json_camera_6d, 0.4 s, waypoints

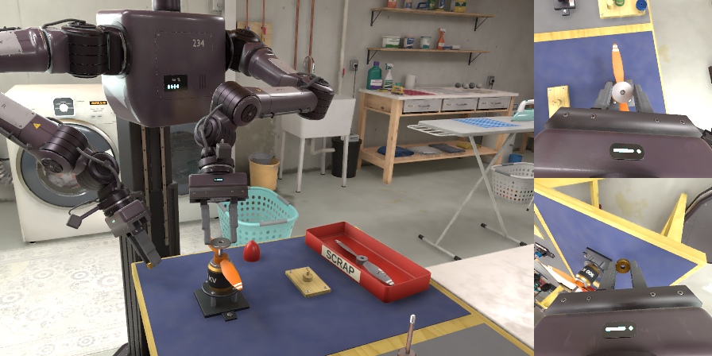R -237 167 878, 49 86 11, -56 22 80, 25. L -88 113 810, 8 96 -26, -98 3 -18, 38. Camera 1366, 3 -95 -31
{"right": {"position": [-0.237, 0.167, 0.878], "rotation": [-0.664, 0.454, -0.594, -0.562, 0.220, 0.797], "gripper": 0.025}, "left": {"position": [-0.088, 0.113, 0.810], "rotation": [0.169, -0.269, -0.948, -0.982, 0.031, -0.184], "gripper": 0.038}}

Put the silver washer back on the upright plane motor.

{"right": {"position": [-0.237, 0.167, 0.877], "rotation": [-0.664, 0.454, -0.594, -0.562, 0.220, 0.797], "gripper": 0.000}, "left": {"position": [-0.088, 0.119, 0.812], "rotation": [0.168, -0.269, -0.948, -0.983, 0.031, -0.183], "gripper": 0.030}}
